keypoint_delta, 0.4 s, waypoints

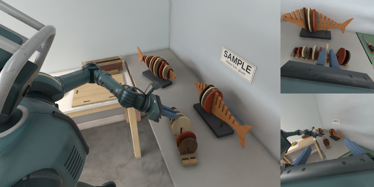R 133 365 19, 15 8 98, 99 2 -16, 110. L 95 530 550, 83 55 8, 9 0 -100, 13. Base. Camera 681, -5 60 80, 100 8 0

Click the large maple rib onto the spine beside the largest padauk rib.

R500500500 L514544502499500499499501499 B500500500
